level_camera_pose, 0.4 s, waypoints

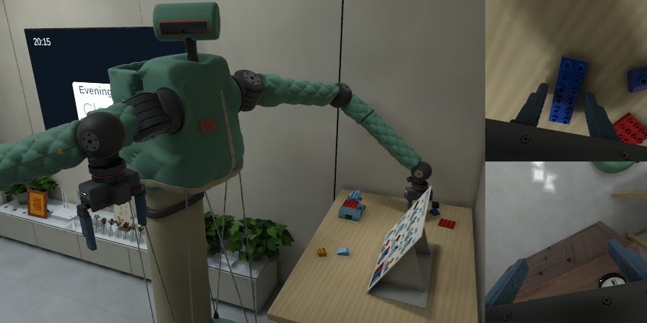R -275 432 760, 0 100 0, 65 0 76, 110. L 771 943 1739, 0 100 0, 99 0 -11, 50. Base. Camera 970, -1 35 94, 100 4 0
R431608440500600500565500576110 L693736685500600500599500489050 B500500500

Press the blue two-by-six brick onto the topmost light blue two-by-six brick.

L693738685500600500599500489010
